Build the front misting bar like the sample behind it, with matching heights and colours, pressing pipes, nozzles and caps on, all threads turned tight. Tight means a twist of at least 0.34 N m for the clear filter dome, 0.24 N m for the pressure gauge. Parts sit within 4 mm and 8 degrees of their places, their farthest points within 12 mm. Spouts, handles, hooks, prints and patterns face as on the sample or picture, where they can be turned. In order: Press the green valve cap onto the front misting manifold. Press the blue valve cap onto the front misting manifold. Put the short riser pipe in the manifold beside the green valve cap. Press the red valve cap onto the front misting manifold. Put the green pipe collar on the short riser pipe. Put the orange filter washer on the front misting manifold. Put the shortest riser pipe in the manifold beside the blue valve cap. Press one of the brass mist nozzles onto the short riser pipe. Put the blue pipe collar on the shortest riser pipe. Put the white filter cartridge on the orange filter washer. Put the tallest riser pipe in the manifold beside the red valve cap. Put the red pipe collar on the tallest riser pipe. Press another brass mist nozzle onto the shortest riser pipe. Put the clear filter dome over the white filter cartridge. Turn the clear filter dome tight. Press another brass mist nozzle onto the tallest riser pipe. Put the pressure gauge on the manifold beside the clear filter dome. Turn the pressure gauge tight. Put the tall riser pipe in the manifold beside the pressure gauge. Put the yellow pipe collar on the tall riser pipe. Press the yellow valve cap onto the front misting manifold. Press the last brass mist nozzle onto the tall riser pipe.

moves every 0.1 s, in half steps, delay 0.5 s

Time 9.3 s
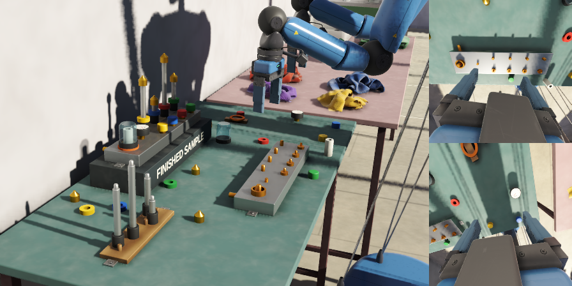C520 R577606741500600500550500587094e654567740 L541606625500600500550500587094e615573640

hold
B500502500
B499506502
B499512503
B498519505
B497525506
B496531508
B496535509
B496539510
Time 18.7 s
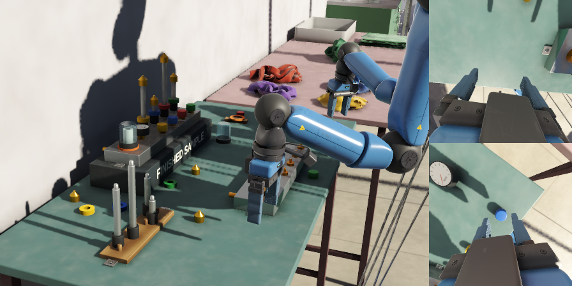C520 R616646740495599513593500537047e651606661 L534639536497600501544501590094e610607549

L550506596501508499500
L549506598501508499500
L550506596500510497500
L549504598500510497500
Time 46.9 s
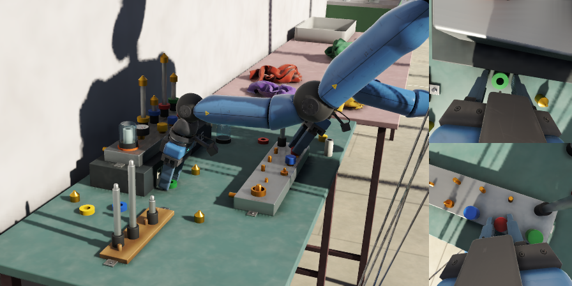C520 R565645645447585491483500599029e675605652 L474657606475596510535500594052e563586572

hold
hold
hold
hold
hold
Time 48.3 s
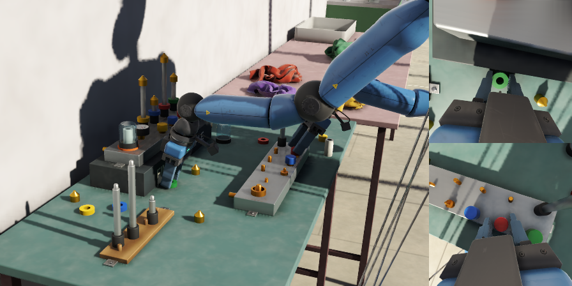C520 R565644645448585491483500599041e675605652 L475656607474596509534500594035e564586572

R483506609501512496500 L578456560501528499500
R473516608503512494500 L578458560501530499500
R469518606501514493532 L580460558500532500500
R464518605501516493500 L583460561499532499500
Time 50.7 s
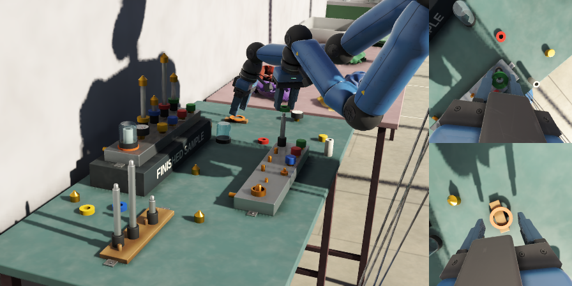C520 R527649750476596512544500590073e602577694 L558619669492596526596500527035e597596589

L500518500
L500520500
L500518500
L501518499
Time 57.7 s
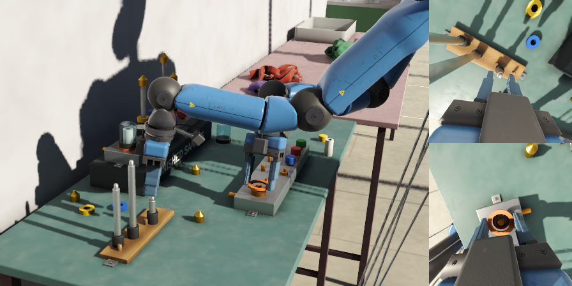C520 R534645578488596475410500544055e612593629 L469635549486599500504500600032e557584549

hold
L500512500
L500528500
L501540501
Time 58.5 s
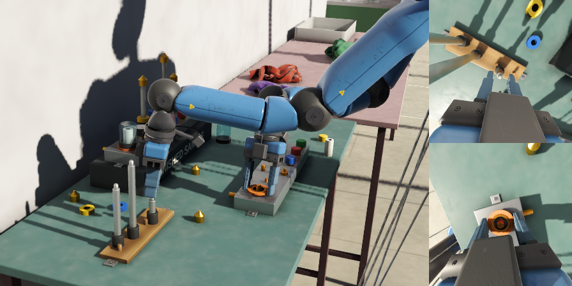C520 R534648578488596475410500544055e612593629 L469637549486599500504500600032e557584549

hold
hold
R500500500500500500511 L501498499500500500468
hold
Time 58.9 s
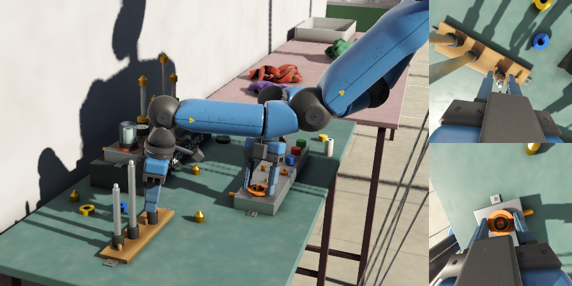C520 R533648578488596475410500544055e612593629 L469646549486599500504500600032e557584549

hold
L501500501
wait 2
R501498501 L500496500
R503488503 L500484500
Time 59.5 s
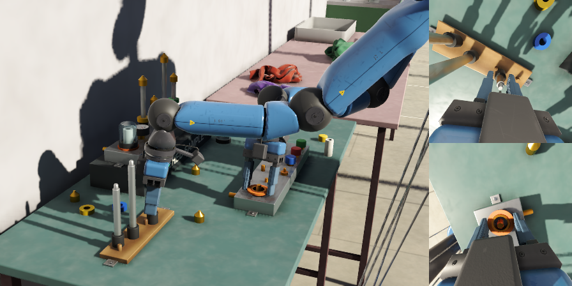C520 R533648578488596475410500544055e612593629 L469647549486599500504500600032e557584549

R502474510499504501500 L501470501
R499462537496512502500 L512468511500504500500
R498456568494522503500 L525470526501508501500
R495458589493528505500 L544468547500514503500
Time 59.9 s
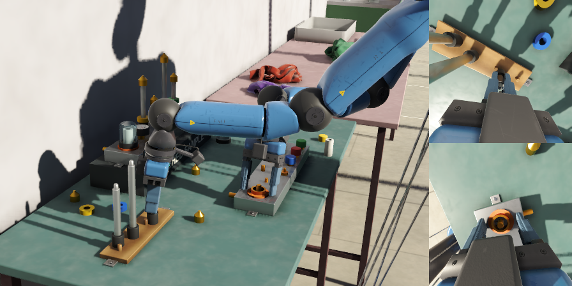C520 R533648578488596475410500544066e612593629 L469647549486599500504500600014e557584549

R493462601493530505500 L562466566499518504500
R489466605493530505500 L568466574500520506500
R486470606495530506500 L568470577502522504500
R483474606495532506500 L569474578501524501500
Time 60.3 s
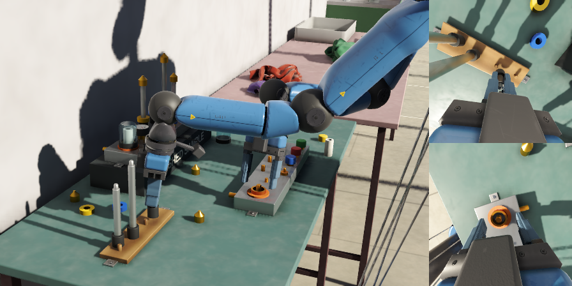C520 R533643582486596475412500548066e614595631 L470643549486599501505500600014e558585550

R482478607495532506474 L571478580502524504500
R480482609495532506500 L569484581502524504500
R477484609496532507500 L568490583502524504500
R476490607497532506500 L570496584503526503500
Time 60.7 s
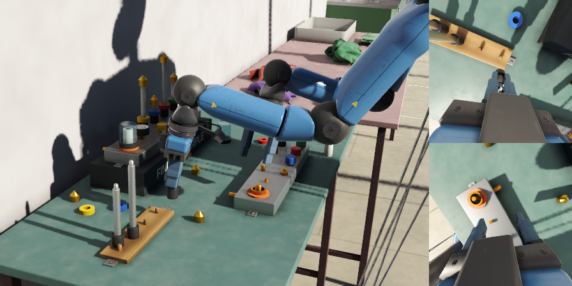C520 R532635604477594474425500566066e620599641 L482635562483598503517500598014e570594554

R475494609497534506500 L570502584501528501500
R472498609498534509500 L567504584501528501500
R472500609498532509500 L567504584501530499500
R472502609499534507500 L570504584500532497500
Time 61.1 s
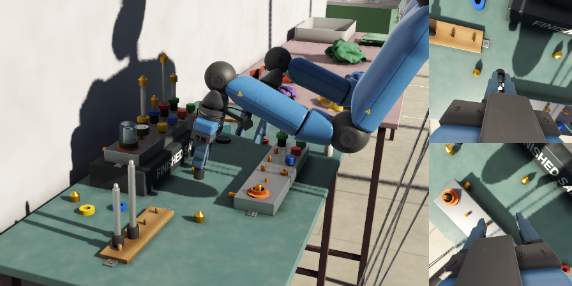C520 R528629627466591476443500582066e623601648 L498630580480598507535500594014e583600558

R470504611500534508500 L570504584498532496500
R470506611500534508500 L571504583495530493500
R473508610499536510500 L572504581494530492500
R475510612501536511500 L572510578494526495500
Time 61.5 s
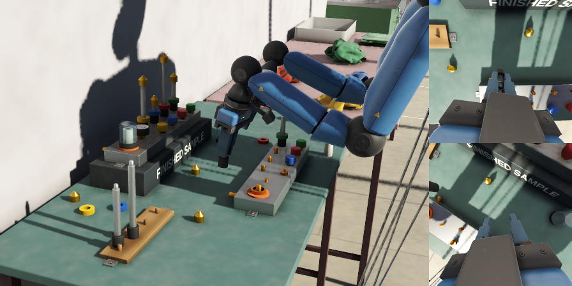C520 R522628652456588484466501594040e624601654 L513630598480597512553501585014e593603561

R478510612502536510500 L570516571496522496500
R477514609502536510500 L555514552498514496500
R475518609502534510500 L536512532500506497500
R470528605503530508500 L516506515
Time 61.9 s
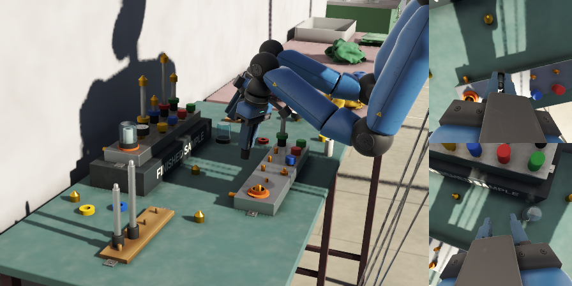C520 R516629676449586495491500600040e621600660 L529631617486598514572500570014e597603565

R466536601505528507500
R461544591505524507500
R459548581503518506500
R466542558502512504500 L500500500
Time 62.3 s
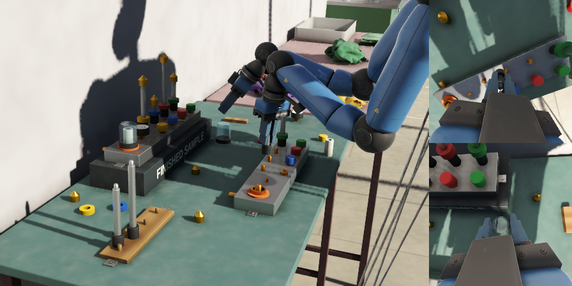C520 R511632701443581510518501598040e618598666 L544634632492599512582500557014e600603570

R478528534
R488514513
hold
hold
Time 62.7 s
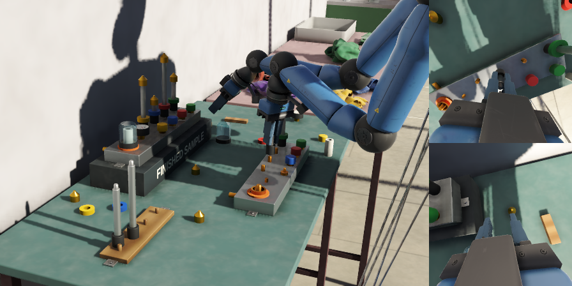C520 R504640724442578524539500592040e610592674 L546635634492599512583500556014e600603570

hold
R501500499500502500500
L500502500
L500510500
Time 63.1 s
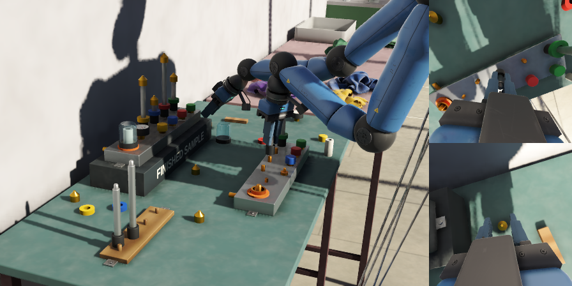C520 R499647734442577528544500590040e601584680 L545635634492599512583500556014e600603570

L501514499
L501514499
L500514500
L500514500
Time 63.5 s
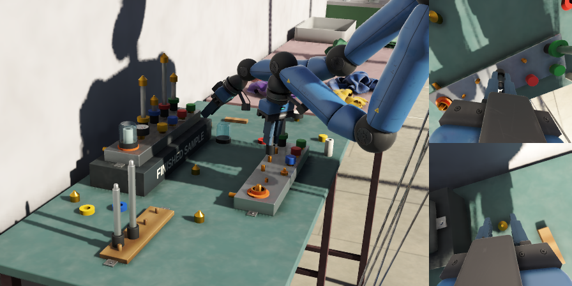C520 R499647733442576528544500590040e602584680 L546635634492599512583500556014e600603570

L500516500
L500516500
L501518499
L501526499
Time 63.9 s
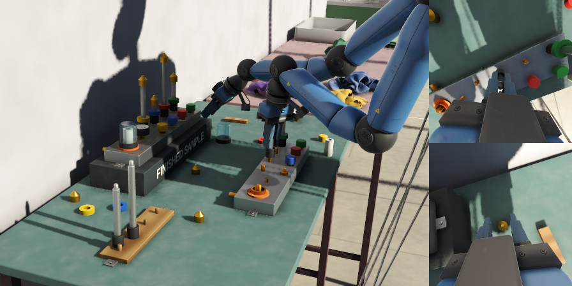C520 R499647733442577528544500590040e602584680 L546638634492599512583500556014e601603569

L500536500
L500544500499502499500
R494510503 L500548500
R493520505
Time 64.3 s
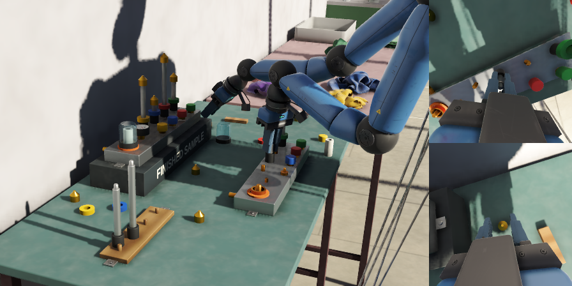C520 R499647733442577528544500590040e602584680 L546641634492599512583500556014e601604569

R493530505 L501538499
R494538503 L501522499
R494536503 L500510500
R496528502 L500500500
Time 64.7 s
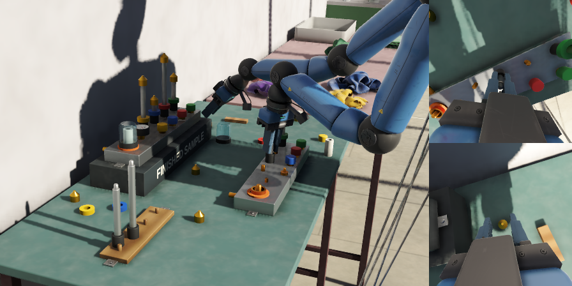C520 R500646733442576529544500590040e601584680 L546642634491599512583501556014e601603569

R499514499 L500494500
R501504499
hold
hold
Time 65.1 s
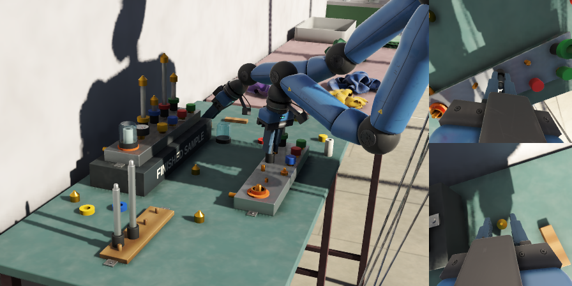C520 R499651733442576528544500590040e600582681 L546642634491599512583500556014e601604569

hold
L500496500
R500500500500500500460 L500500500499500499511
hold
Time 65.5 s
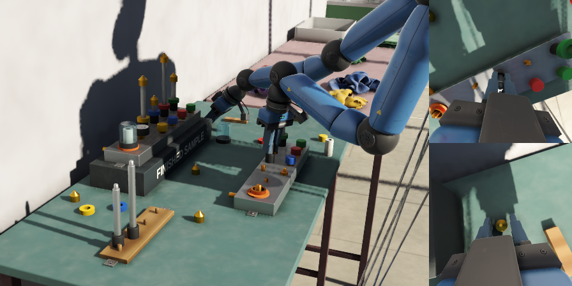C520 R499655733442576528544500590040e598580682 L546642634492599512583500556014e602604568

hold
hold
hold
hold
R501498499 L501498499
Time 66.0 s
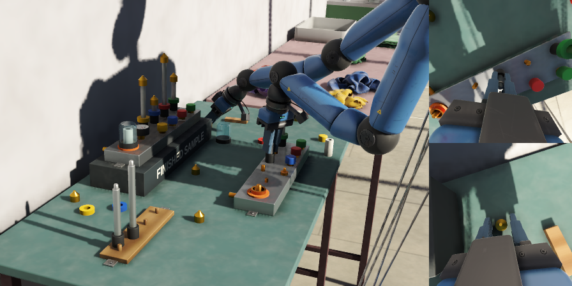C520 R499656733442576528544500590040e598580682 L546642634492599512583500556014e602604569

R507490495 L503490497
R517482491500498500500 L507484493
R533474478 L513488479
R545468468 L518494465501498501500
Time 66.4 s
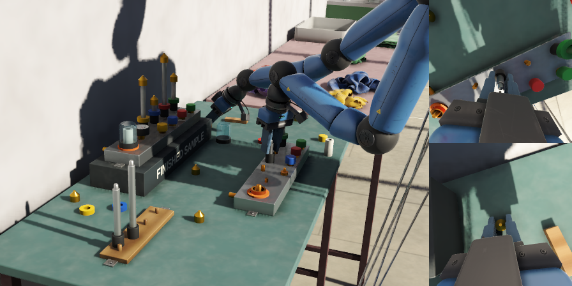C520 R499656733442577528544500590024e598580682 L545642634492599512583500556025e601604569

R554462457501498501500 L513498450503496503500
R561454447501496501500 L495498428504490504500
R563450439500494500500 L469498418509484505500
R560450433500492500500 L441498422510482507500
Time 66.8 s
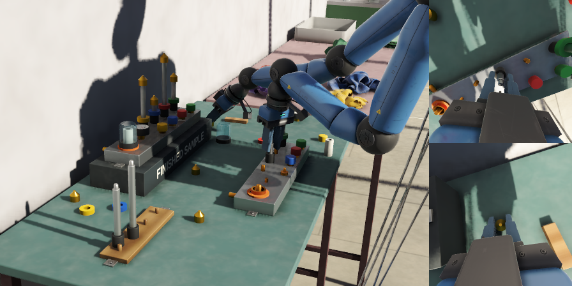C520 R501653732442577528544500590023e601584680 L546639633492599511583500556025e601604569

R556452429500490500500 L420500433510480509500
R553452426500488500500 L411502441509478511500
R553452426500484500500 L405504447511478512528
R554454425499482499500 L402506450509478514500
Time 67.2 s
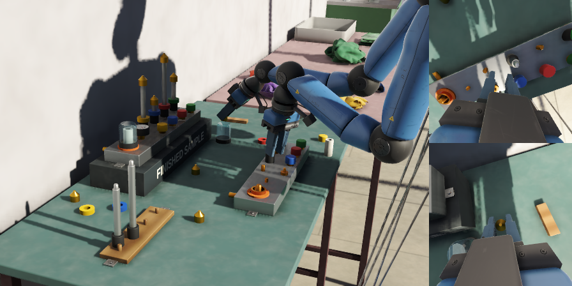C520 R514644722441576527542500591023e617597671 L546639620489598514580500560025e607606561

R555454423499480499500 L402506450509478514500
R557456425499476499500 L401504451509478514500
R557458425500476500500 L400506450508478512500
R557458422500478500500 L398508452506478514500
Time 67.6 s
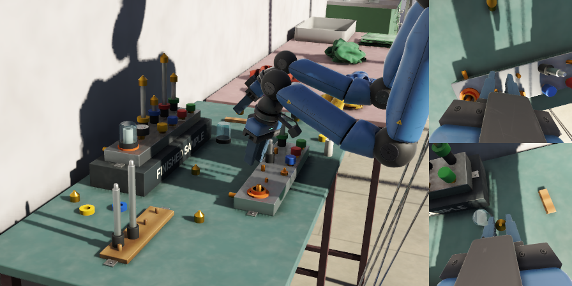C520 R526633706439576523534500594023e632604662 L529639605480596520569499572025e608606556

R557466422500480500500 L398508452507476517500
R560482422500484500500 L400508450507476517500
R556496432499488499500 L402508450507476517500
R540504453 L401508451507474517500
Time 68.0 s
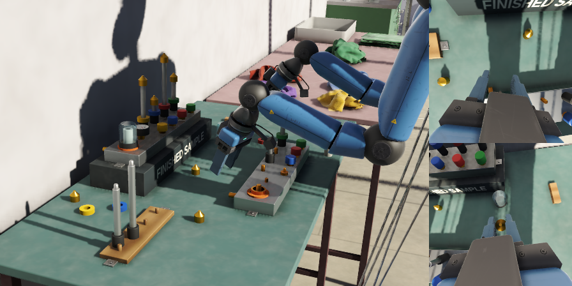C520 R539623689437577512519500598023e644606656 L507640594468592523557499582053e601605556

R524508473499496501500 L400510453505474515500
R509506490 L398512454504474514500
L397516461502476513500
L397520474502480513500
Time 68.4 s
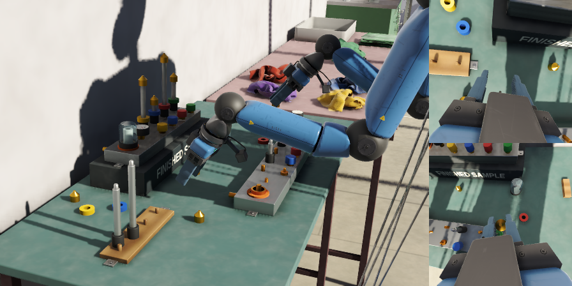C520 R552617672436577504506499600023e657607651 L485643583454586521541500591053e591603556

L409518485500486508500
L433514496500492506500
L460508502
L485502505
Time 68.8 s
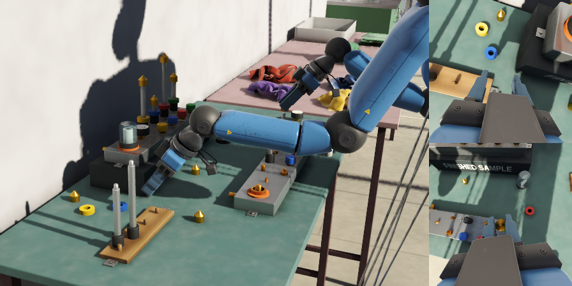C520 R556618667435576502503500600023e665607649 L463645573442580514523500597053e579598555

hold
hold
L501500501
hold
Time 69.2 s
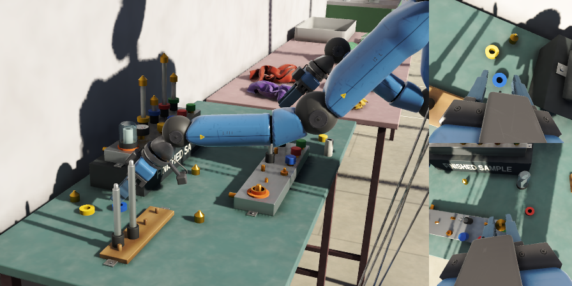C520 R556618667435576502503500600023e665607649 L446649570437577509514500599053e562588556

hold
R500506500
R500512500
R500514500
R501514499
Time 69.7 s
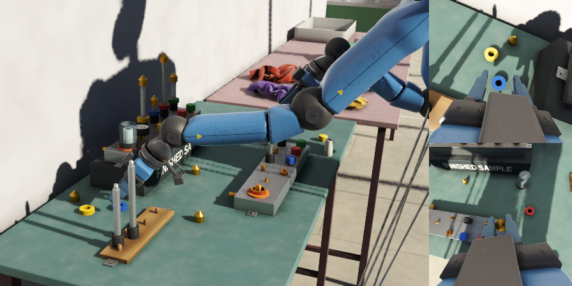C520 R556618667435576502503500600023e665607649 L445649570436577509514500599053e559586556

R501516499
R501520499 L500500500
R500524500
R500530500
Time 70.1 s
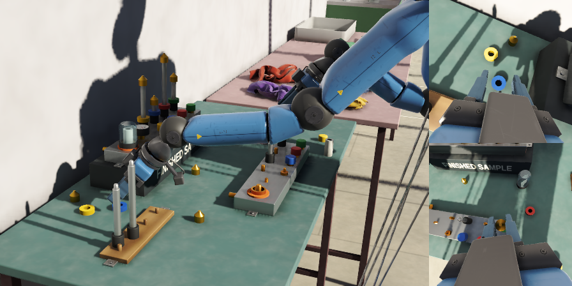C520 R556620667435576502503500600023e665607649 L445649570436577509514500599053e559586556

R500532500
R500532500
R500534500
hold
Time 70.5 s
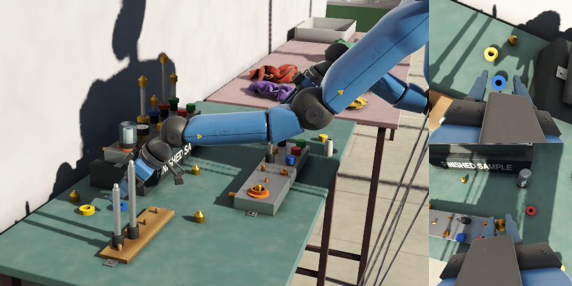C520 R556622667434575503503500600023e667606648 L445649570436576509514500599053e559585556

hold
R500524500 L496516502
R500512500 L497528503
R500504500 L497528503
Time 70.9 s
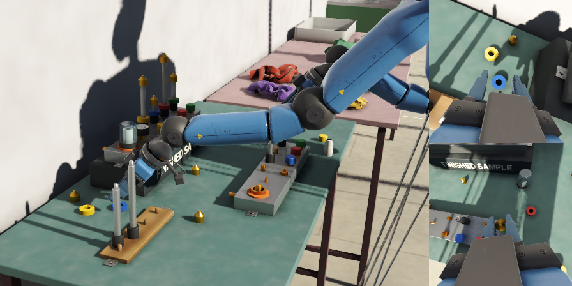C520 R556623667433574503503499600023e668606648 L445649570436576509514500599053e559585556

R500496500 L497522500
R500494500 L500512500
hold
hold
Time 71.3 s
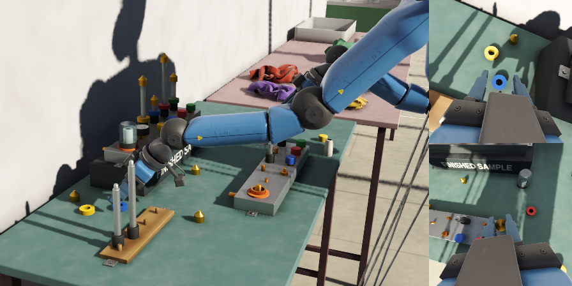C520 R556623667434575503503500600023e668606648 L445651570436577509514500599053e559585556

hold
L501500499
hold
hold
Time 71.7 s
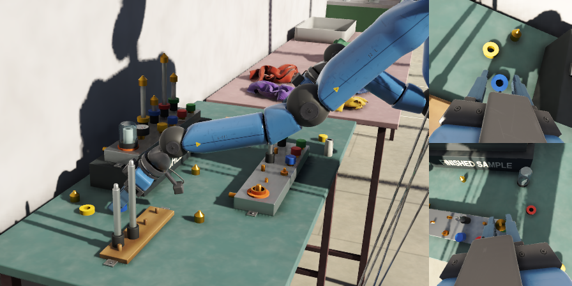C520 R556623667436577502503500600023e666607648 L444656570436577509514500599053e557584557

L501500499
hold
hold
R501496499
R500500500500500500511 L501498499500500500469
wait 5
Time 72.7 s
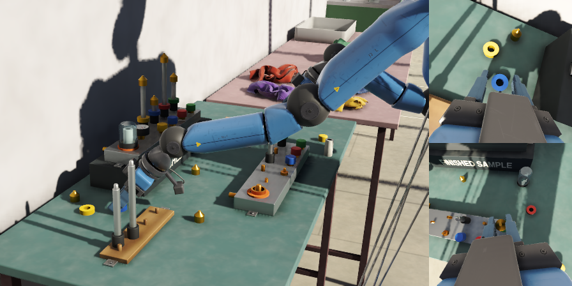C520 R556623667436577502503500600023e666606648 L445656570436577509514500599053e557583557

R503500500 L503498500
R504492498 L510490501
R508482500501502499500 L520480502500502500500
R527480500500504494500 L543468506500504500500
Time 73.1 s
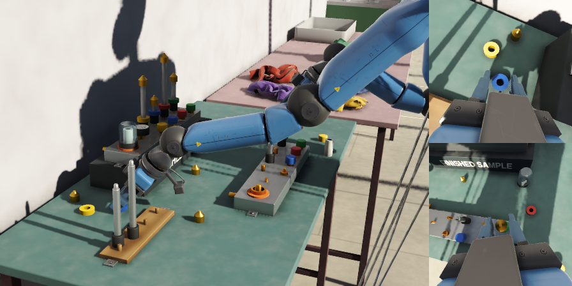C520 R556622667436577502503500600034e666606649 L445656570436577509514500599036e557583556

R551486500498508487507 L566460514500508500500
R577500502499512480500 L581456524500514500500
R595518505499516475500 L585456537500518500500
R595544508496520472500 L586460551500522500500
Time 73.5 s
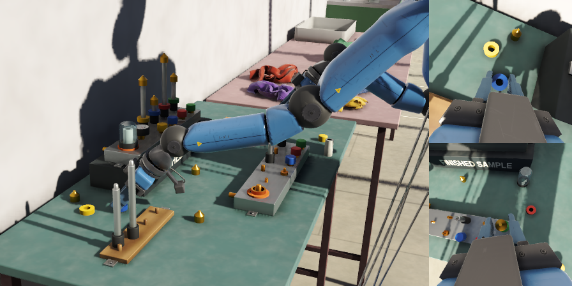C520 R556622667436577502503500600034e666606649 L446655570437577509514500599035e559585556

R586566512496522472500 L584464559500526500500
R577574516496524472500 L581470565501530499500
R570572515494524473500 L579474571501532499500
R556558513493518481500 L580474572500534500500
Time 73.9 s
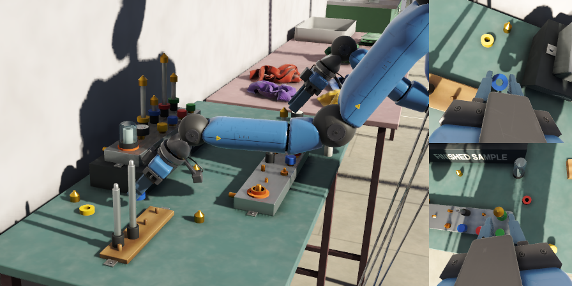C520 R567620667443582505509500600034e670606648 L458647573437577513520500598035e575596555

R539540511495510488500 L582474571500536500500
R520520505498504493500 L584474571500536500500
L586474569500536500500
R500500500 L584474568503536500500
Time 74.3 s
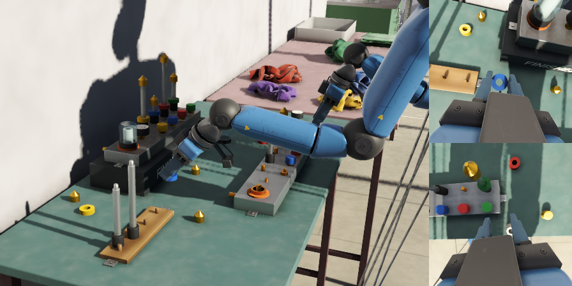C520 R586632670463592510526500597041e681603644 L477639585441577524538500592035e590603555

L586474566503536500500
L587476565500534500500
L588478566500534500500
L588482566501532499500
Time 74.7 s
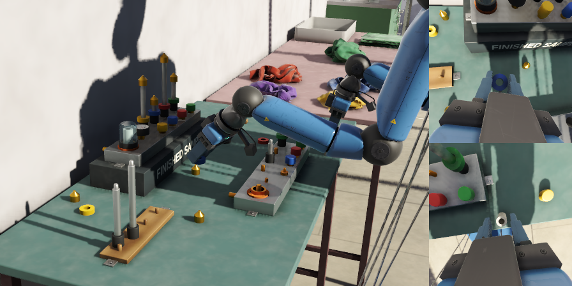C520 R595642672474596509534500594041e685602641 L496633600449577538561501580035e600605555

L590488565501528499500
L587498565501524499500
L584510562500520500500
L565514548500514500500
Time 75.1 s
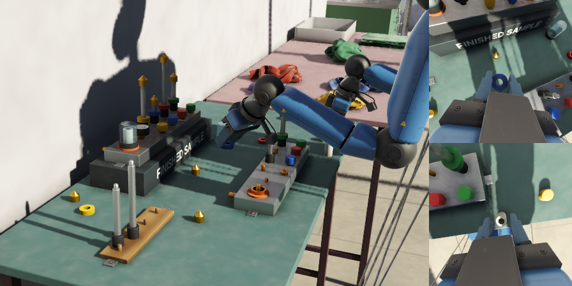C520 R595642672474596509534500594041e685602641 L515627614460577550579501561035e608607554

L543516530
L521512516501502499500
L506504505
hold
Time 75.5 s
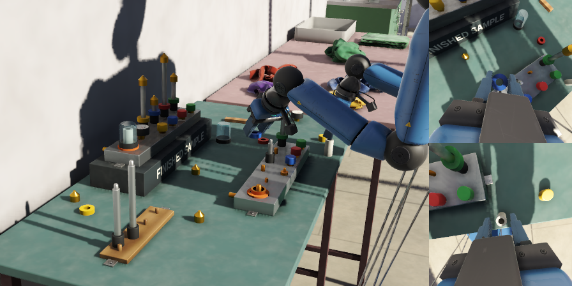C520 R595642672474596509534500594041e685602641 L535625628472577558590500543035e614607553

L500500500
hold
hold
L501510499
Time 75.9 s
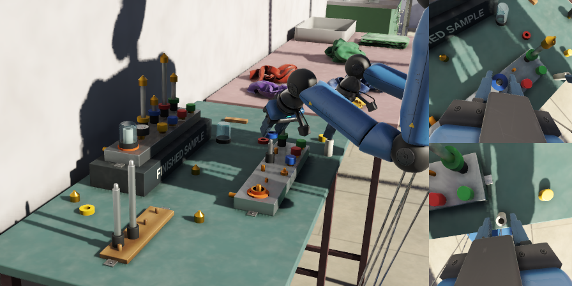C520 R595642672474596509534500594041e685602641 L545628635476577559593500537035e617607551

L501520499
L500522500
L500520500
L500516500
L500514500
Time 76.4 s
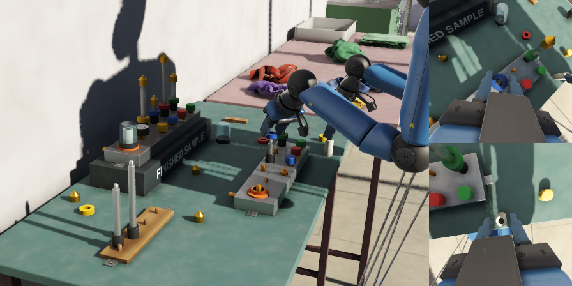C520 R595642672474596509534500594041e685602641 L545628635476577560593500537035e617607551

hold
L500502500
hold
hold
